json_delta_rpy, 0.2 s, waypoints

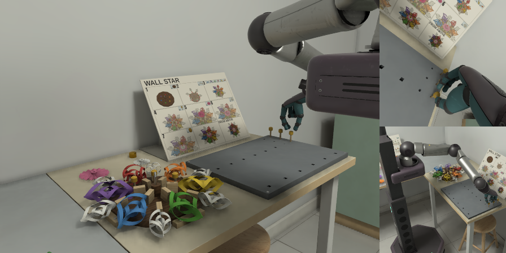R 503 -412 59, 0 0 -100, 100 0 0, 17, tips 15 31 124, 24 62 126, 6 64 125, -10 40 66, -22 40 59. Base. Camera -92 581 339, 74 -62 -24, -65 -76 -3

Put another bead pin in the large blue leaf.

{"arm": {"position": {"x": -0.4, "y": -0.2, "z": -17.9}, "rotation": {"roll": 0.0, "pitch": -0.1, "yaw": 0.0}, "grip": 0.10, "thumb": {"thumb_x": 0.0, "thumb_y": 4.0, "thumb_z": 0.0}, "index": {"index_x": 0.0, "index_y": -6.0, "index_z": 0.0}, "middle": {"middle_x": 0.0, "middle_y": -5.0, "middle_z": 0.0}, "ring": {"ring_x": 0.0, "ring_y": 0.0, "ring_z": -0.3}, "little": {"little_x": 0.4, "little_y": -0.1, "little_z": -0.6}}, "base": {"forward": 0.0, "left": -0.1, "turn_left": 0.0}}
